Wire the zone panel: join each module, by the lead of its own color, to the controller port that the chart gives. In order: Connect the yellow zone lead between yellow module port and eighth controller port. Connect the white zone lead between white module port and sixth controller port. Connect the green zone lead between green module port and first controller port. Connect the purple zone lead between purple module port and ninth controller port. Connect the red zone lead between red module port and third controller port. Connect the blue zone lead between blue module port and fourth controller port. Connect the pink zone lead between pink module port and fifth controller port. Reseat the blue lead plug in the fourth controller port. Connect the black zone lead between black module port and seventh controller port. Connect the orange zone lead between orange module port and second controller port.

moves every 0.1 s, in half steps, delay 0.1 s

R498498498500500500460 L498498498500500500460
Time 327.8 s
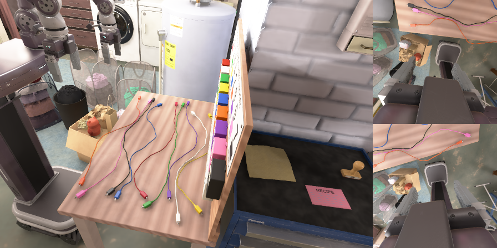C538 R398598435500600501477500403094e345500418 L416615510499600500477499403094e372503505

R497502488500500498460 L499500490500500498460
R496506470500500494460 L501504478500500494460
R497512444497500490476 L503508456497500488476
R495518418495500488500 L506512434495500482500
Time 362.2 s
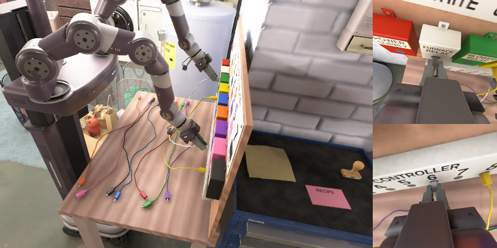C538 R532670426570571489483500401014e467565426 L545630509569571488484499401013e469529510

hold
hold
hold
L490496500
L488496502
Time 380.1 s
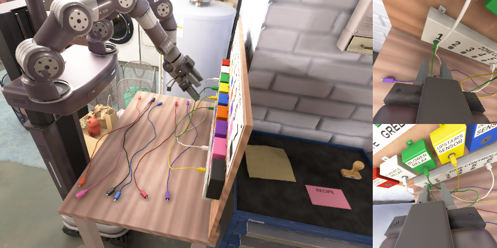C538 R518623481572569492468523408031e442532453 L520661508569568477492477403030e471551519

R438514413492532504500 L410480526506480500500
R450518405492530504500 L421480529506472500500
R462520399494530504500 L450482527506468500500
R470520395494528504500 L478484526508466502500
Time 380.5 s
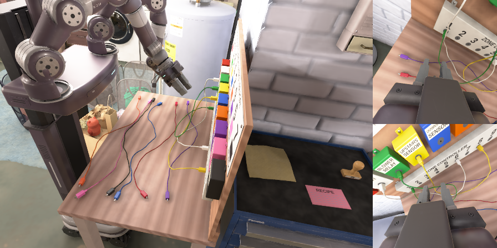C538 R506626463567570473448517416031e441529450 L503656515572569492509480402030e465547520

R472522395494526504500 L498486524508464502500
R472522395494526506500 L506488524508462502500
R472520395494526506500 L508488522508464502500
R470520397494526504500 L508488522506464502500
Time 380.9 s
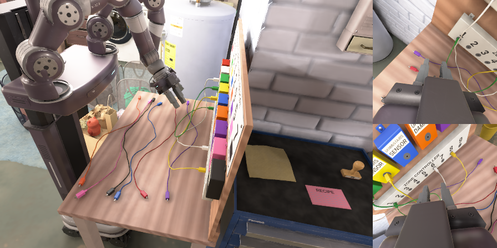C538 R501631440557570458432512428031e444529445 L502654520570570515534486407030e466544511

R470520397496526504500 L510486524506464502500
R470522395496526506500 L510486522506464504500
R472520397496526506500 L508486522506462504500
R472520399496526506500 L508488522506462504500
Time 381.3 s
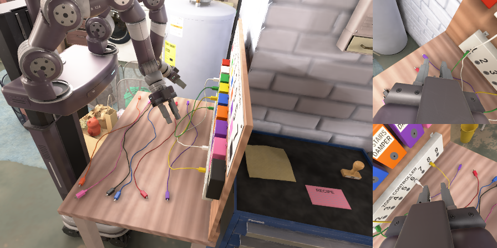C538 R495636418546571446419507441031e449531437 L505651526561571536558491419030e467541504

R472522399496526506500 L508488520506464506500
R472524401496524506500 L508488520506464506500
R480534406496526504500 L510496520504464504500
R490550412496528504500 L512508518504464504500
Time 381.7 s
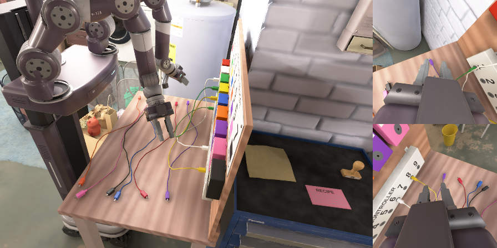C538 R490641397532571437410502457031e456535426 L507649531546571553578497437030e471540499

R503564426498528504500 L514526516504464504500
R513576442500528502500 L516544512502464504500
R519580454500524500500 L518562508500464502500
R523580462500522498500 L520576506500466500500
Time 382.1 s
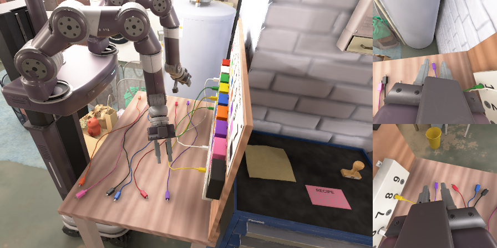C538 R492656382516571431403500477031e466551418 L510657534528571565592500461030e479551496

R520568472500518498500 L516568502500472500500
R514548480502514498500 L510550500500480500500
R506526490 L504528500500490500500
hold
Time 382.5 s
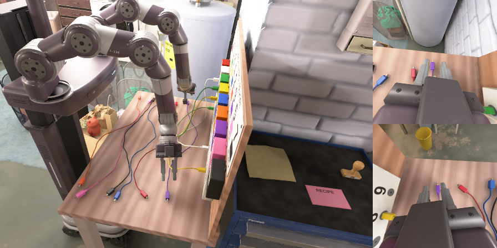C538 R496669377507571430401500490031e470563415 L514671535514571569598501479030e484564495

R498500500500500500500
hold
hold
hold
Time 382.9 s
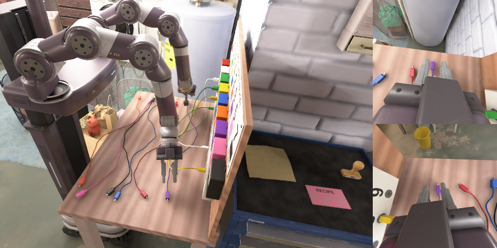C538 R496670377507571430401500490031e470564415 L514671535514571569598501479030e484564495

hold
R498498498
R502498498 L498496500
hold
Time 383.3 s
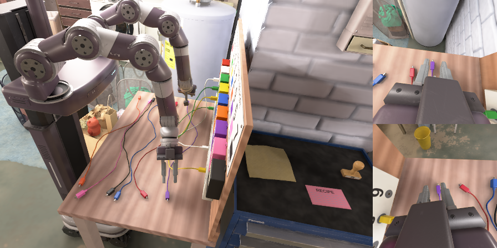C538 R497670377507571430401500490031e470564415 L514671535514571569598501479030e484564496

hold
R498500500 L498500500
R496512498 L498510502500494498500
R492524496500502500500 L498524504500490498500
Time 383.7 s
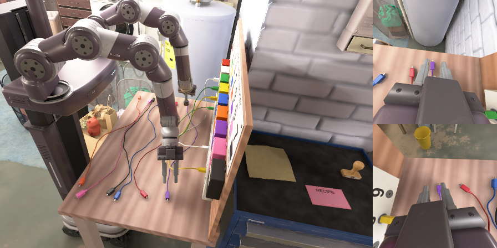C538 R497671377507571430401500490031e471565415 L514672535513571569598500481030e484565496

R490540494500504500500 L498540506498486500500
R490550494500506498500 L496550506498484500500
R490548496 L496548504500490500500
R492540498 L498540502500494498500
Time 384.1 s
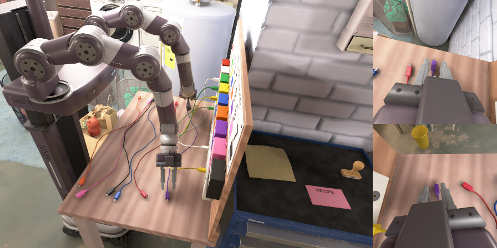C538 R495681375505571430400501493031e471575414 L514682536506571570600501490030e486576496

R494532498500500500500 L498530500
R496524500 L498524500
R498512500 L498512498
hold
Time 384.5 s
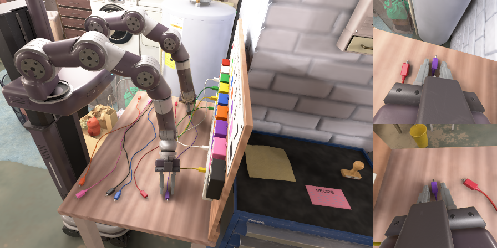C538 R495687375505571429400500494031e471580414 L514688536506571570600500492030e486581496

hold
R498498500500500500470 L496498500500500500470
hold
L498498500
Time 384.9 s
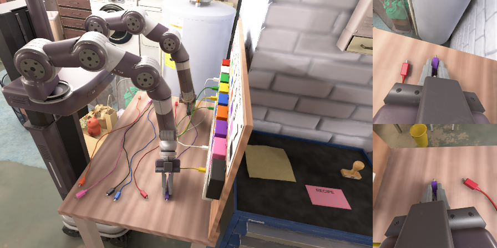C538 R495687375505571429400500494014e471580414 L514688536506571570600500492014e486581496

hold
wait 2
R500488502500498500500 L498478494500504500500
R500474506500496500500 L496456488500510500500
R496456510500492500500 L492432476500516498500
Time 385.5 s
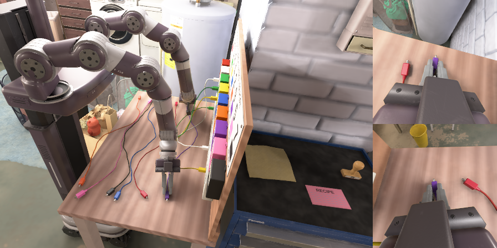C538 R496685376506571430400500492014e471578415 L514685535508571570599500489014e486576496

R498444512500486498500 L487416462502522498500
R500450510500480498500 L479410448502526496500
R502468506500476498500 L473414438500530496500
R504482504502474496500 L469418433498532496500
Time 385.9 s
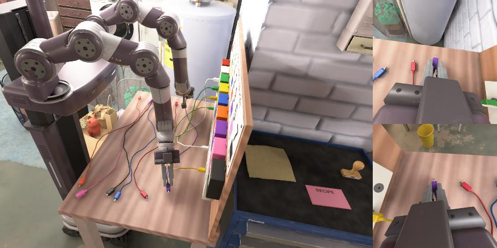C538 R495675378515571431402501480014e469567416 L511667526522571567596497471014e480556488

R504490504502474494500 L469422431498532494500
R504492504502474494500 L473428424498534494500
R502492502502474494500 L477438416498534496500
R502492502502472494500 L484450404496532496500
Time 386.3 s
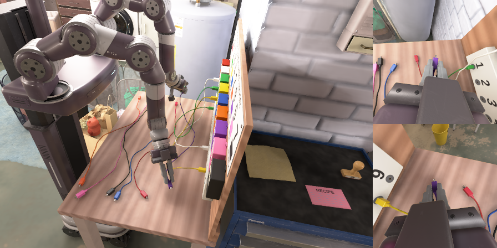C538 R497673379531571436408505461014e467564414 L505651510541570558585493448014e468540479

R504492502504472494500 L490464394496532496500
R504494504504474494500 L494472388496532496500
R504494504504474494500 L494476388496532496500
R504492504504472496500 L494478388496532496500
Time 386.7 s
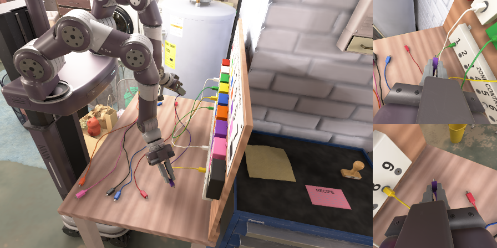C538 R498672379546570446418510443014e465562410 L503643488556570545570489430014e458534467

R504490504504472496500 L494478388494534498500
R502492504504474494500 L496476386494534498500
R502492504504474494500 L496476386494534496500
R504492502504474496500 L494476388494534498500
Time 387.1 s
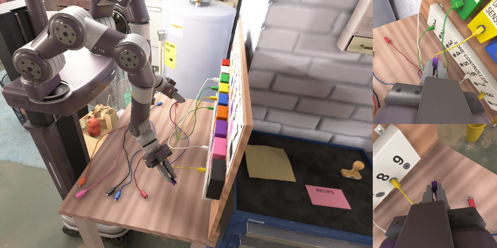C538 R499670380558570459432515428014e463561403 L502639463566570527551485415014e450531459

R504492502506472496500 L496474386494534498500
R502492504506472496500 L496476386494534498500
R502492502506474496500 L494476388494532498500
R504492500506474496500 L494474388494534498500
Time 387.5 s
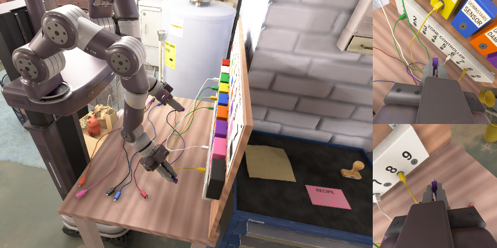C538 R500669380567569474448519417014e461560394 L501634439572569508528481406014e444529454

R506492500504472498500 L496474390492534498500
R516494502504472498500 L502478390492534500500
R526498502504476498500 L514480394494532500500
R538500501504478498500 L534486407496530500500
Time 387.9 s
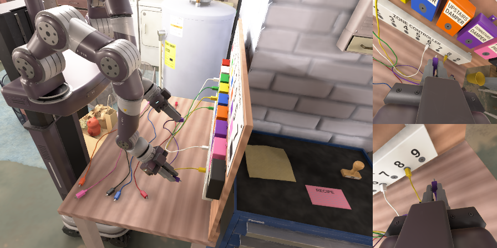C538 R503668380572569491466523409014e459560385 L501629415572569487505477403014e442529450

R550502501502478498500 L551492425496524500500
R552504499502482500500 L563498445496520500500
R550504497500486500500 L567502461498516500500
R540502497500490500500 L558502475500512500500
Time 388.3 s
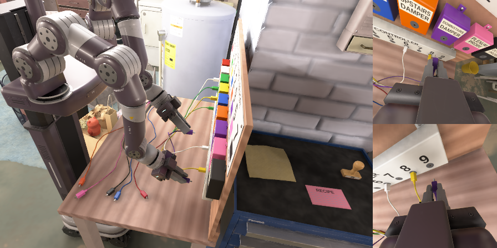C538 R514669379573568503480525405014e460562382 L513629400568569475489475404014e449534449

R528500497 L544500483500508500500
R512498498500498500500 L524498490
R502496502
hold
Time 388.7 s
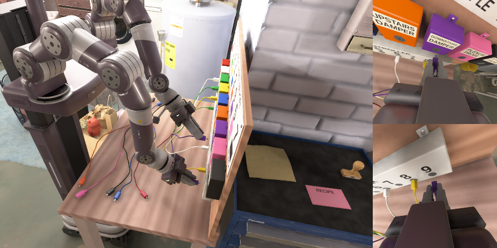C538 R519670379572569506484525405014e461563381 L521630396566569472484476404013e453537448

hold
hold
hold
R500498504 L498500504
hold
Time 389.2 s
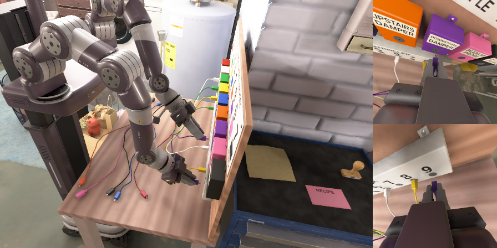C538 R519669379572569506484525405014e461563381 L521630396566569471484475404013e453537448

R498498504 L498498504
hold
hold
R504496502 L502498504
R508496502 L506498504
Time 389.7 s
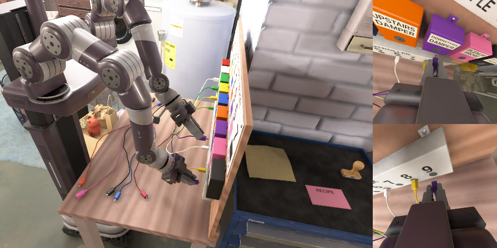C538 R519670379572569506484525405014e461563381 L521630397566569471484475404013e453537449

R510498502 L508498502
R510498500 L508498500
R510498500 L510496500
R512498500 L512496500
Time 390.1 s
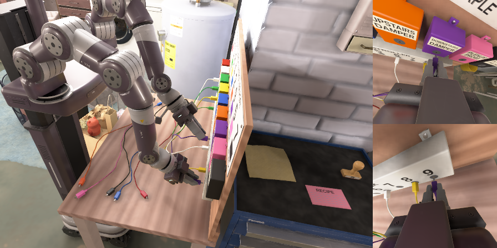C538 R522669379572569506484525405014e462564382 L523630397566569471484475404013e454538449

R514496500 L512498502
R518496498 L514498500
R528498496 L524498498
R534498497 L532498497
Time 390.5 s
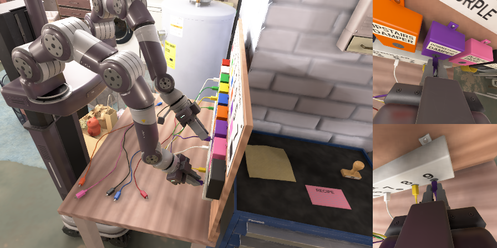C538 R524669378572569506484525405014e463564382 L525630396566570471484476404013e457539448

R532498497 L530498499498500498500
R536498497 L528498498
hold
hold
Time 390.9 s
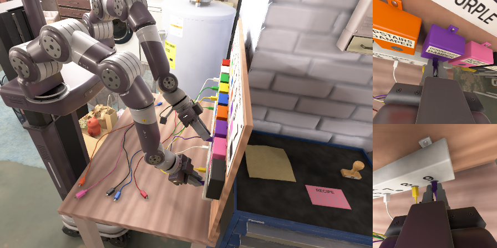C538 R525669378571570506484525405014e463565382 L527630396565570471484475404013e458540449

R520498498 L516498500
R506498502 L504498502
R500498502 L498498502
R496496504 L496498504
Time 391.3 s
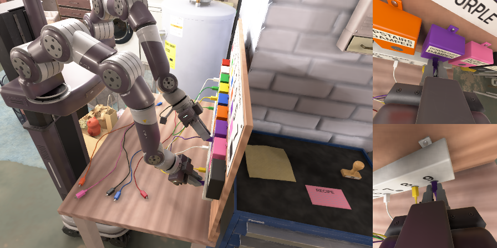C538 R525670378572569506484525405014e463564382 L527630396566570471484475405013e456539449

hold
hold
R498496504500500498517 L496498504500498498517
hold
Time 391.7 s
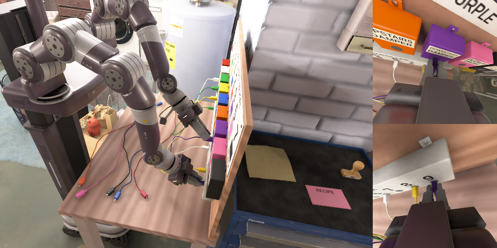C538 R525670378572569506484525405014e463564382 L527630396566569471484475405013e456539449

L496496504500500500500
hold
L496496502
R494496502 L482490504
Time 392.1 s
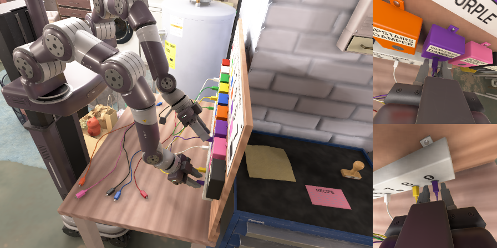C538 R524669379573569506484525405031e463564382 L526630396566569471484475404030e456539449

R490490504 L466478509500498498500
R484484506 L444472525500490498500
R480478506 L429474541502480498500
R472476506 L429486555504470500500
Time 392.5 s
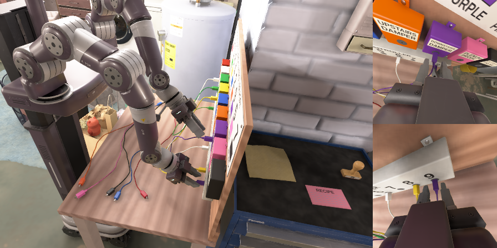C538 R522667379573568506484525405031e461561382 L517625399568568474489475404030e448531450

R468472505 L435498565506464500500
R466472505498502500500 L445508573506462500500
R460476505496504502500 L453514583506462502500
R456478505496508500500 L460518597508464502500
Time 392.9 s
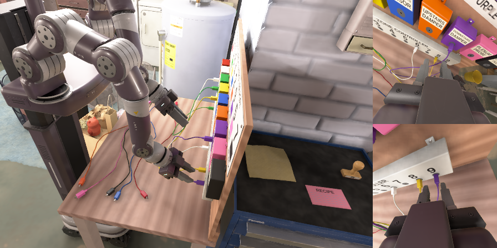C538 R515662380573569504482524405031e458554382 L504626413572569495514479403030e441527449

R454482505496510500500 L470524605508466502500
R452484505494510502500 L478530610506466502500
R452488503494512502500 L484532610506468502500
R452492501494514502500 L488530610506470502500
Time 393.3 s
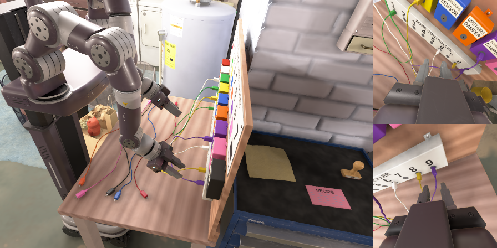C538 R504658380572569496475520405031e456550385 L498631435570570516537483409030e443528451

R452496501494514502500 L486532610506470504500
R456500499494516502500 L486532610506470504500
R458504497494516502500 L486532612506468502500
R462506497494516502500 L488530610506470502500
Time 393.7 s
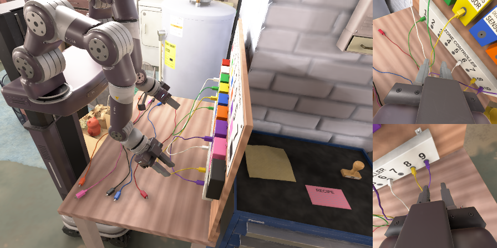C538 R494658380570570485464516408031e455549388 L496638459563570534557488419030e448531454

R466508497494516502500 L488530608504470504500
R468512497494516502500 L486532608504470504500
R468514495494516504500 L486530608504470504500
R470514495494516504500 L486530608504470504500
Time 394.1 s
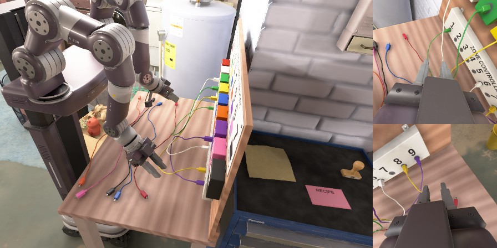C538 R487660379566570474454511412031e456552392 L493645482551571549574492433030e457536461

R470516495494518504500 L486530608504472504500
R472514496494518502500 L486530604504472504500
R470514495494516502500 L488530606504470504500
R470516493496516504500 L490534602504468504500
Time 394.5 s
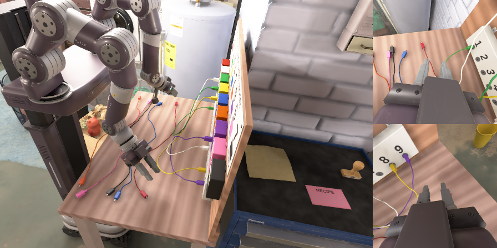C538 R481664377561570463442507419031e457557397 L491652505537571560587497451030e468543473

R472516494496516504500 L496538594502466504500
R472514496496516504500 L507542578502464504500
R474512496496514504500 L515546562500464502500
R478510496496512502500 L521546546500466500500
